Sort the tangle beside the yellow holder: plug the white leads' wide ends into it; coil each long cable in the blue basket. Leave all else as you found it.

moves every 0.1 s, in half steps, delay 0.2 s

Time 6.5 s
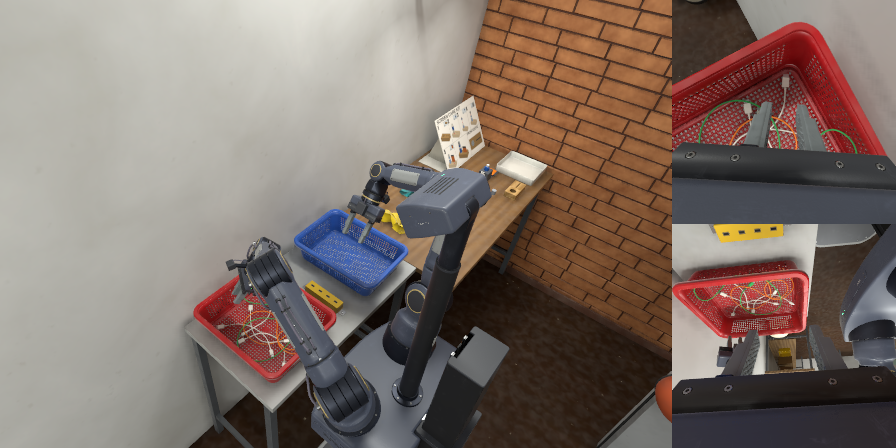C541 R527753523463583457576500435056e598678493 L431802494452587490478499598027e470706438

L461586488
L470566491
L484540495
L492518494500500502500
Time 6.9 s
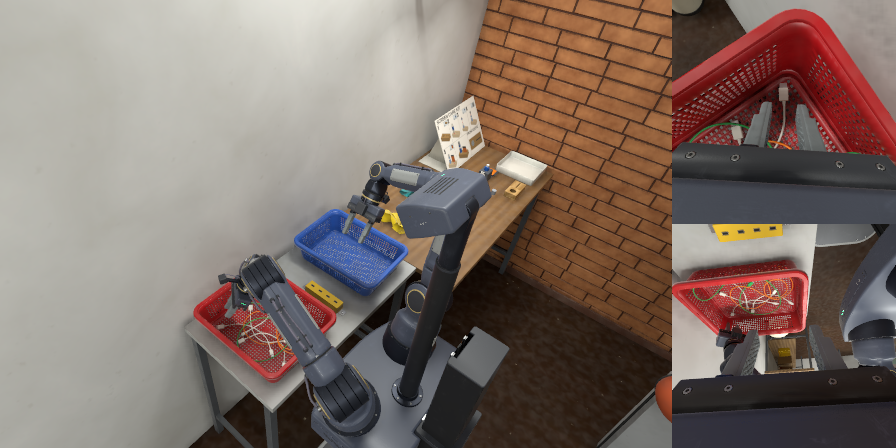C541 R527753523464583457576500435056e598678493 L422821492452587490480500598027e465717443

hold
L502498500
hold
hold
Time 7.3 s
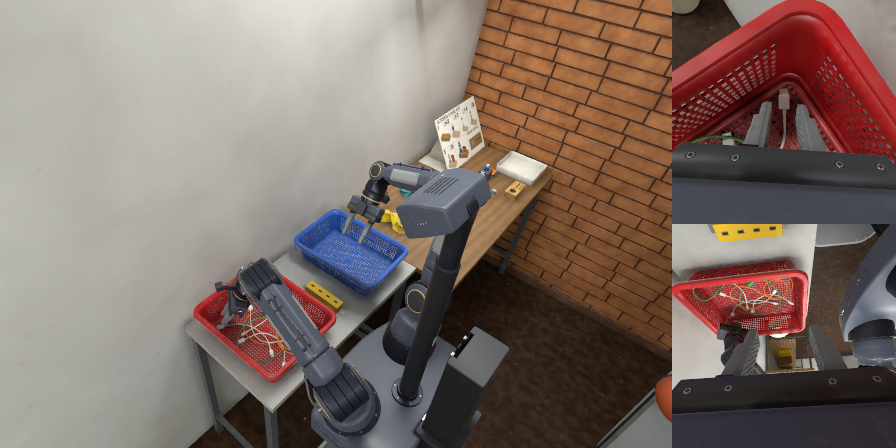C541 R527753523464583457576500435056e598678493 L421824492451586490480500598027e465719444

hold
R502498496 L500496496
hold
R502498496
L502498498
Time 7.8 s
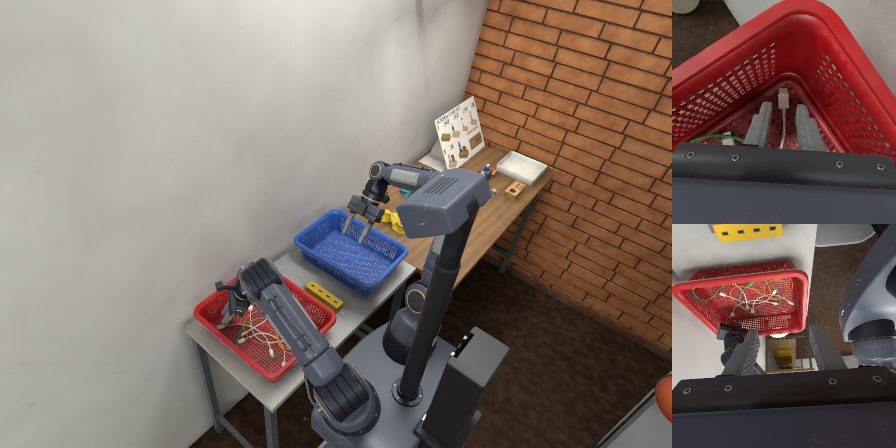C541 R527753523464583457576500435056e599678493 L421824492451586490480500598027e465718444

hold
hold
L496508496
L490518494500502500500
L480532495500504500500
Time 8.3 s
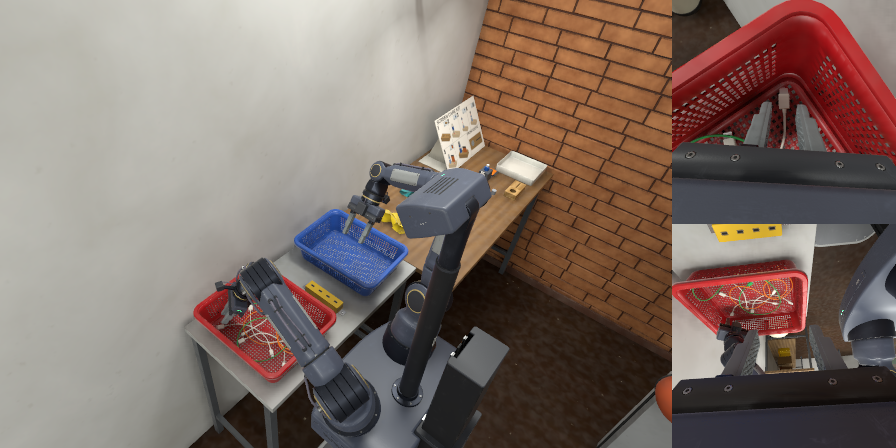C541 R527753523464583457576500435056e599678493 L420825492451586490480500598027e464719444

R500498496 L474540493
L478536493502502498500
L488522495
L494510496500502500500
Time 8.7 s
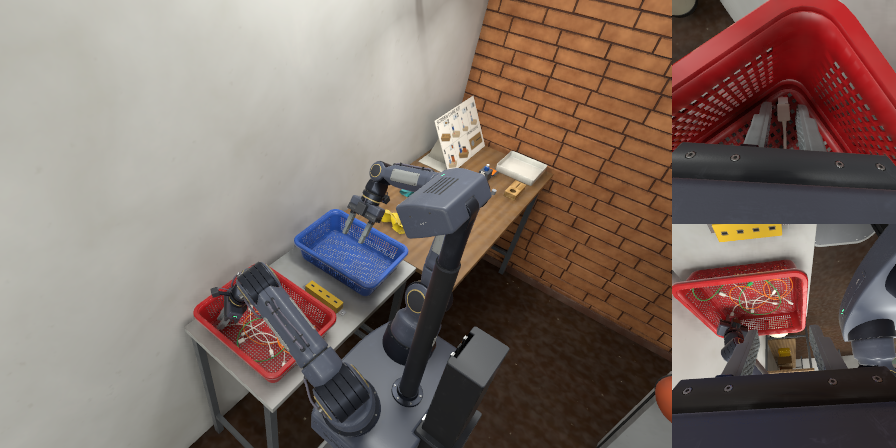C541 R527753523464583457576500435056e599678493 L416833491451587491482500598027e461725445

R502498498
hold
hold
hold
L500502498
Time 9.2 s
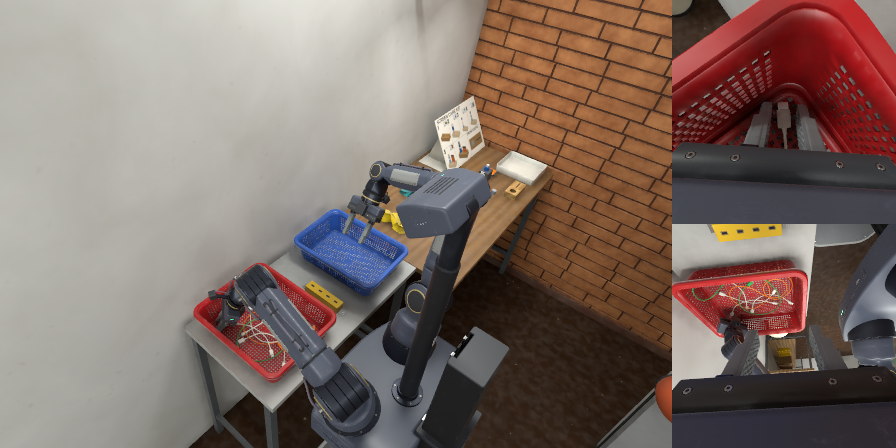C541 R527753523464583457576500435056e599678493 L415834491451587491483500599027e461726445

L500504498
L500504498
L502504500
L502506500
L500504498
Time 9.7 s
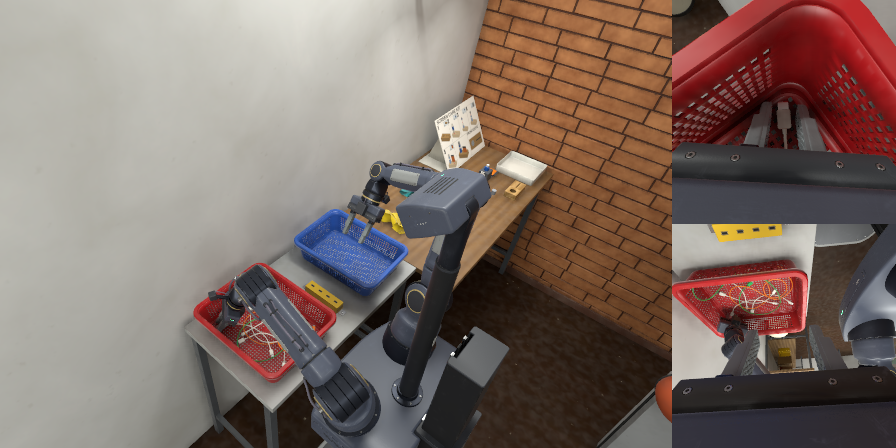C541 R527753523464583457576500435056e599678493 L415835491451587491483500598027e461727445

L500498498
hold
hold
hold
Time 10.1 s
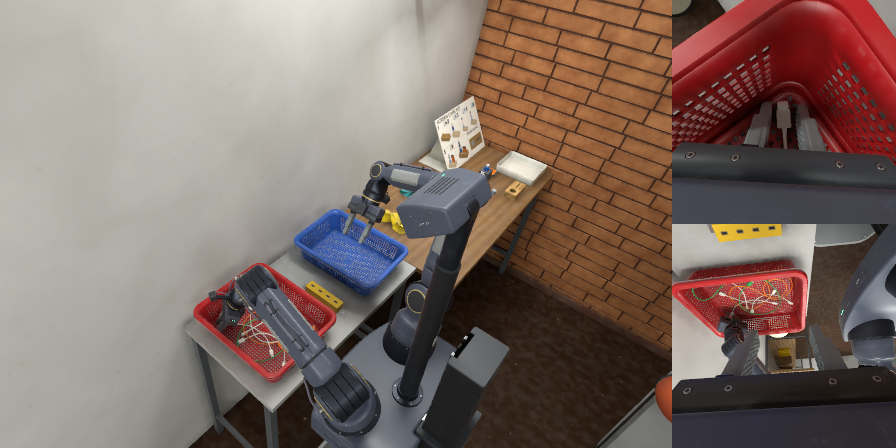C541 R527753523464583457576500435056e599678493 L415835491451587491483500599027e461727445

hold
hold
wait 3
L502496498502500500473
hold
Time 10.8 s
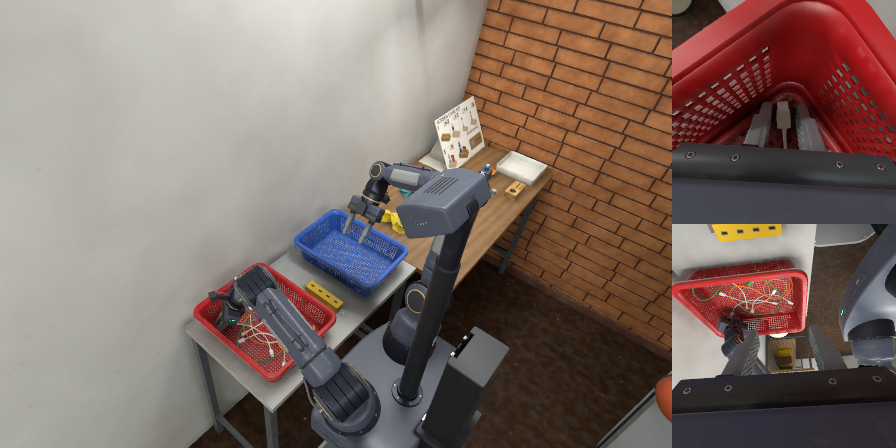C541 R527753523464583457576500435056e599678493 L415835491451587491483500598027e461727445

L500498498500500500500
hold
hold
hold
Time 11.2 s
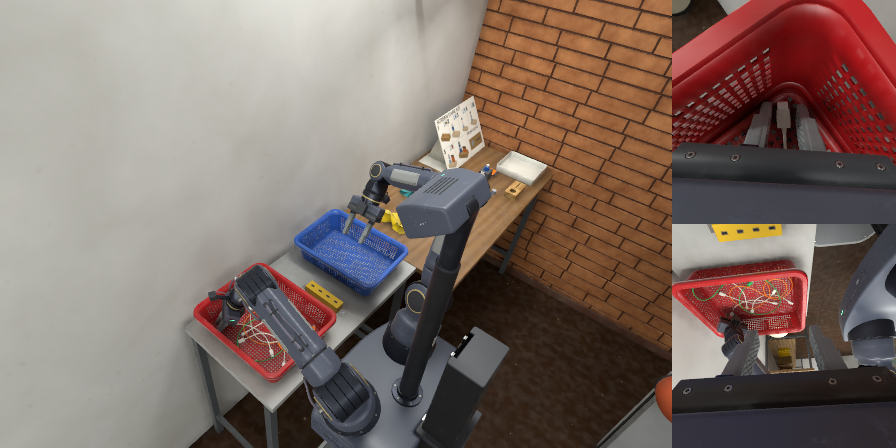C541 R527753523464583457576500435056e599678493 L415835491451587492483500598015e461727445

hold
hold
L506490498
L512476499500500502500
L516454501497500514500
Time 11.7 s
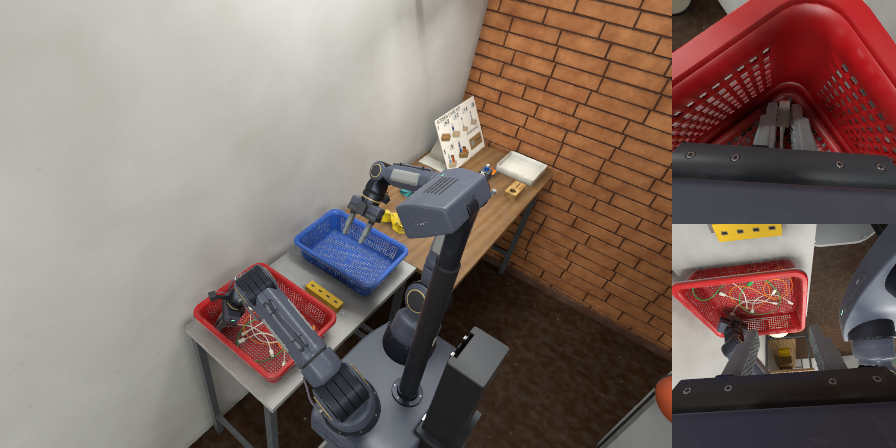C541 R527753523464583457576500435056e599678493 L415834491451587492483500598014e461726445

L514432499493500530500
L508414498490500553500
L500402494487498571500
L498394496484498585500
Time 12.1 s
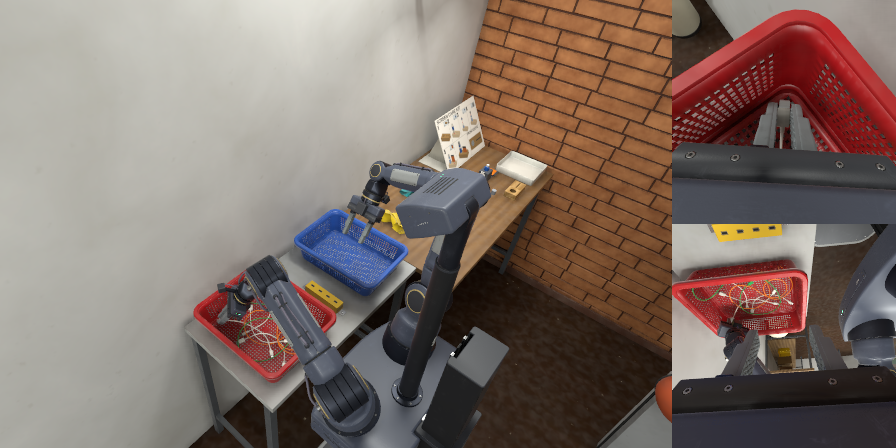C541 R527753523464583457576500435056e599678493 L418821491433574488483500599014e473717450

L498390498484500587500e599528563
L500388500486500583500
L504392498487500571500
L506390498492500546500
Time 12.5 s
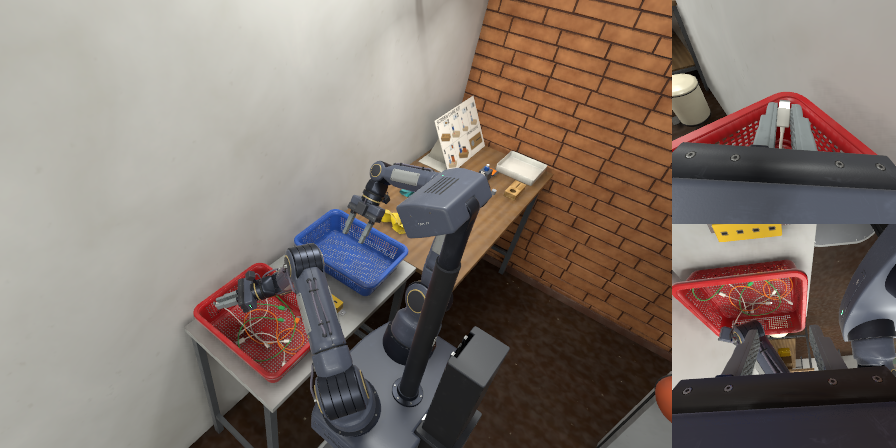C541 R528753523464583457576500435056e599678493 L417797491403519483483500598014e495721463

L504390498497500522500
L500390496
L504396498502500498500
L524424501511502483500
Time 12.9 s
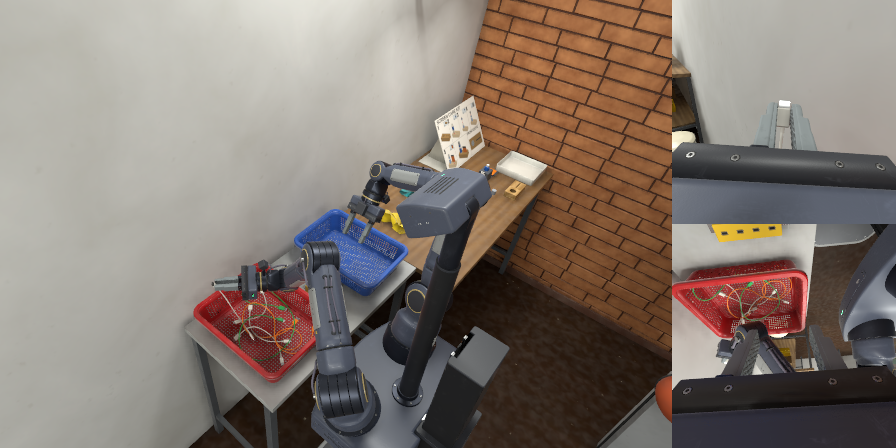C541 R527753523464583457576500435056e599678493 L418773491402496483483500599014e502713461

L550454508522504467500
L583488514538506446500
L609516519549506430500
L625526524552504421500
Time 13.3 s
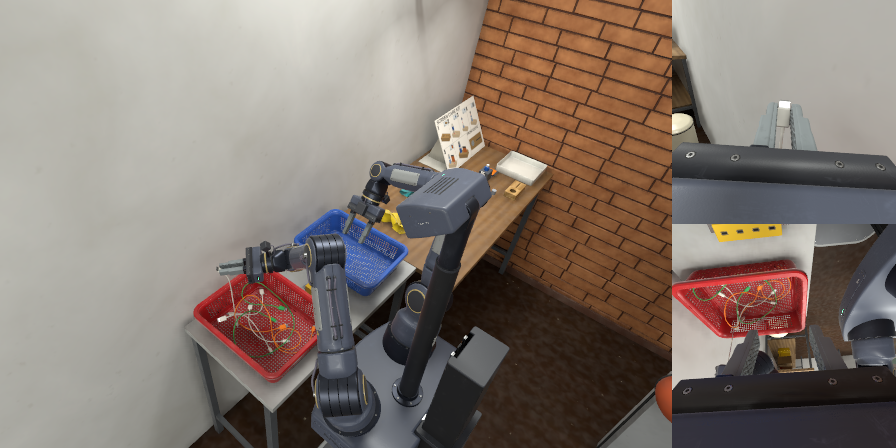C541 R528753523464583457576500435056e599678493 L429763493403523488484487598014e504695446

L629528526552500417500
L631526528552496415500
L635522528550494414500
L639520528546494412500
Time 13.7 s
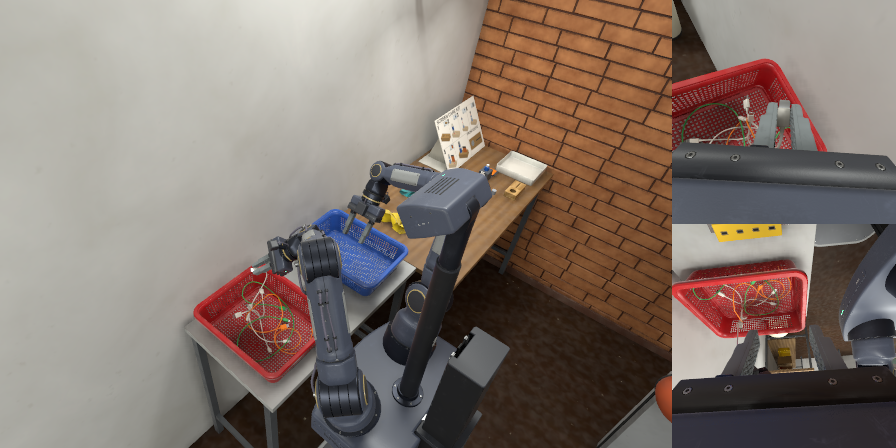C541 R527753523464583457576500435056e599678493 L457768499434575508470463588014e498683427

L635516528542494412500
L633512528540492412500
L633508526536492412500
L633504526534492410500
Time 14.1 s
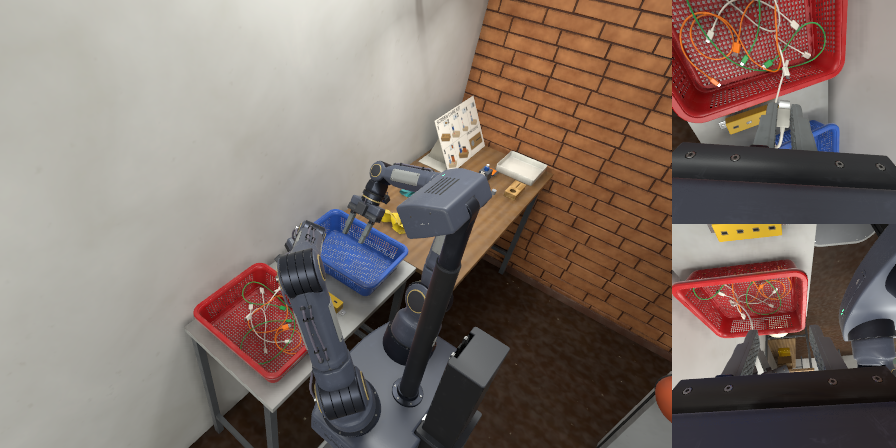C541 R527753523464583457576500435056e599678493 L487772505491593535441466573014e488681415

L629500526530492411500
L595496518521496431500
L563496511516498451500
L532498505509498474500
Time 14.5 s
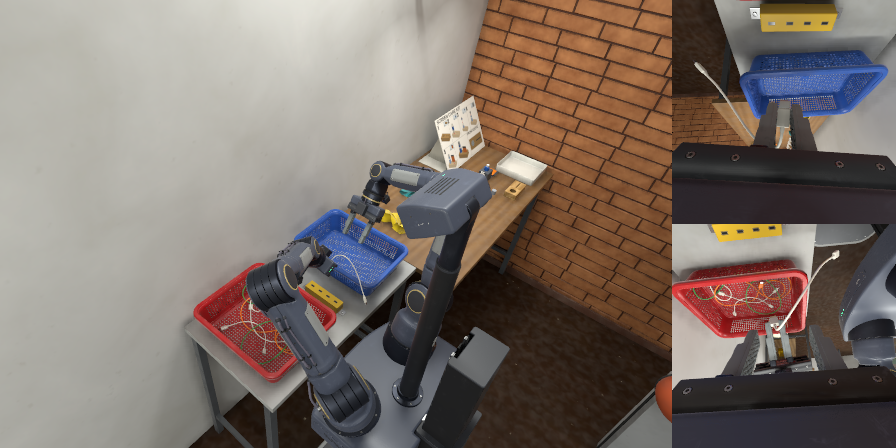C541 R527753523464583457576500435056e599678493 L513772511540574554425493566014e471690413

hold
L502500498500500498500
hold
hold
